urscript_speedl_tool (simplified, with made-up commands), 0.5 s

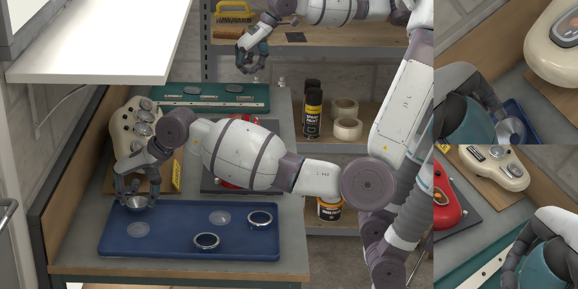R 107 806 1980, 0 100 0, -93 0 -37, 0, tips 24 48 133, 28 65 136, 9 54 86. L -208 885 1342, -1 100 -1, 99 1 -15, 30, tips 22 -22 153, 22 -93 154, 9 -54 86. Base. Camera 925, 0 48 88, 100 1 0

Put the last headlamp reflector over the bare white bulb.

right: speedl(in_tool([0.000, 0.000, 0.000, 0.00, 0.00, 0.00]), a=5)
right: rq_move(255)
right: set_thumb([0.000, 0.000, 0.000])
right: set_index([0.000, 0.000, 0.000])
right: set_middle([0.000, 0.000, 0.000])
left: speedl(in_tool([0.000, -0.001, -0.041, 0.00, 0.00, 0.00]), a=5)
left: rq_move(221)
left: set_thumb([0.000, 0.000, 0.000])
left: set_index([0.000, 0.000, 0.000])
left: set_middle([0.000, 0.000, -0.009])
set_base([0.000, 0.000, 0.000])
